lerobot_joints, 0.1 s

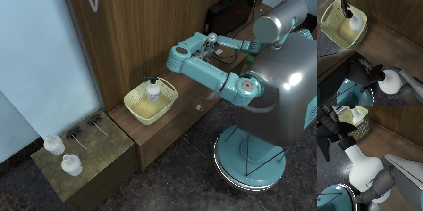R joints 62 15 -40 65 75 -90 12, 523 -61 92, -80 29 -53, 58 59 -56, 89, tips 15 -6 124, 21 100 125, 5 97 125. L joints 121 22 -110 101 -86 69 -21, 543 25 209, -9 -64 -77, -14 -75 64, 12, tips 24 -31 125, 20 -62 126, 4 -55 125. Torso joints 70. Base. Camera -46 901 1225, 42 -39 -82, -67 -74 1
{"right_j1.pos": 62.4, "right_j2.pos": 15.1, "right_j3.pos": -39.9, "right_j4.pos": 64.9, "right_j5.pos": 74.8, "right_j6.pos": -90.0, "right_j7.pos": 12.2, "right_grip.pos": 93, "right_thumb_x.pos": 14.7, "right_thumb_y.pos": -5.8, "right_thumb_z.pos": 123.7, "right_index_x.pos": 21.3, "right_index_y.pos": 99.8, "right_index_z.pos": 125.1, "right_middle_x.pos": 4.8, "right_middle_y.pos": 96.9, "right_middle_z.pos": 125.4, "left_j1.pos": 121.0, "left_j2.pos": 21.5, "left_j3.pos": -110.2, "left_j4.pos": 101.4, "left_j5.pos": -85.7, "left_j6.pos": 68.5, "left_j7.pos": -21.5, "left_grip.pos": 13, "left_thumb_x.pos": 23.7, "left_thumb_y.pos": -30.9, "left_thumb_z.pos": 124.7, "left_index_x.pos": 20.2, "left_index_y.pos": -61.7, "left_index_z.pos": 125.8, "left_middle_x.pos": 4.3, "left_middle_y.pos": -54.7, "left_middle_z.pos": 125.2, "t1.pos": 69.8, "forward.pos": 0.0, "left.pos": 0.0, "turn_left.pos": 0.0}

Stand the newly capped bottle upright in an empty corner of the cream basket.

{"right_j1.pos": 62.3, "right_j2.pos": 15.1, "right_j3.pos": -39.9, "right_j4.pos": 65.1, "right_j5.pos": 74.8, "right_j6.pos": -89.9, "right_j7.pos": 12.3, "right_grip.pos": 100, "right_thumb_x.pos": 15.7, "right_thumb_y.pos": -13.8, "right_thumb_z.pos": 122.7, "right_index_x.pos": 21.3, "right_index_y.pos": 108.8, "right_index_z.pos": 123.1, "right_middle_x.pos": 4.0, "right_middle_y.pos": 106.7, "right_middle_z.pos": 125.2, "left_j1.pos": 121.0, "left_j2.pos": 21.5, "left_j3.pos": -110.2, "left_j4.pos": 101.4, "left_j5.pos": -85.6, "left_j6.pos": 68.5, "left_j7.pos": -21.4, "left_grip.pos": 0, "left_thumb_x.pos": 23.7, "left_thumb_y.pos": -59.9, "left_thumb_z.pos": 113.7, "left_index_x.pos": 20.1, "left_index_y.pos": -45.4, "left_index_z.pos": 119.1, "left_middle_x.pos": 4.7, "left_middle_y.pos": -44.7, "left_middle_z.pos": 120.8, "t1.pos": 69.8, "forward.pos": -0.2, "left.pos": 0.2, "turn_left.pos": 0.0}
